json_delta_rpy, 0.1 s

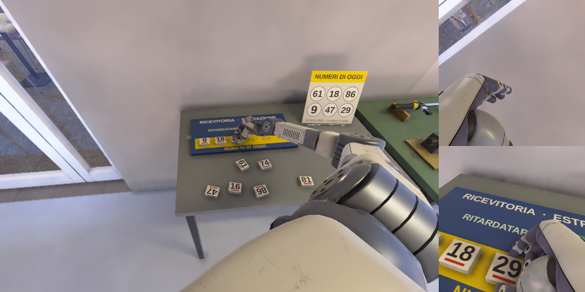R 564 -535 38, 30 45 -84, 83 -55 0, 24, tips 14 19 124, 15 72 125, 7 43 65, -10 40 58, -22 40 53. L 529 47 594, 21 -97 11, -98 -21 -4, 96, tips 15 12 123, 21 -106 124, 4 -106 125, -13 -107 122, -28 -104 102. Base. Head -40 48. Camera 111 -51 712, 52 -43 -74, -64 -77 0

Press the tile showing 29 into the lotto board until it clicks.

{"right": {"position": {"x": 0.0, "y": 1.3, "z": 7.4}, "grip": 0.29, "thumb": {"thumb_x": -0.1, "thumb_y": -2.8, "thumb_z": 0.0}, "index": {"index_x": 0.3, "index_y": 2.4, "index_z": 0.1}}}
